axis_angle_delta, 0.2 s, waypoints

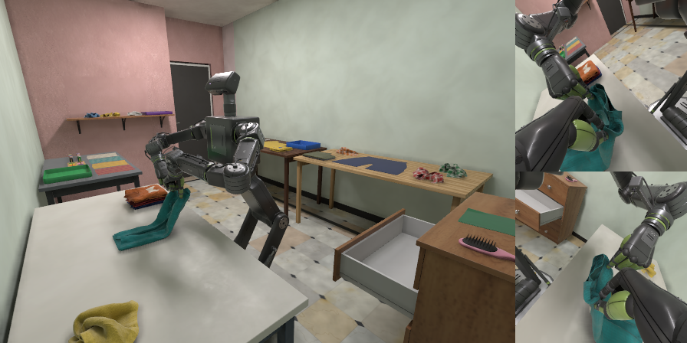R 341 -56 960, -10 0 -99, 1 100 0, 0, tips 14 44 124, 16 58 127, 7 45 63, -10 43 56, -22 42 51. L 338 61 960, -10 0 -99, 0 100 0, 0, tips 14 -40 125, 16 -54 126, 6 -45 62, -10 -43 56, -22 -42 51. Base. Camera 681 1145 1370, -56 -78 -27, -81 59 -2

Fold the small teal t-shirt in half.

right position: 0.5 -0.1 -1.3; rotation: 0.08 1.00 0.00 2.8; gripper: 0.0; thumb: 0.6 3.8 -2.2; index: 0.9 -4.2 -2.5; middle: 0.0 0.0 0.0; ring: 0.0 0.0 0.0; little: 0.1 -0.1 0.1
left position: 0.5 -0.2 -1.3; rotation: -0.10 0.99 0.00 2.6; thumb: 0.6 -3.8 -2.2; index: 0.9 4.1 -2.5; middle: 0.0 0.0 0.0; ring: 0.0 0.0 0.0; little: 0.1 0.0 0.1
base: 0.0 0.0 0.0
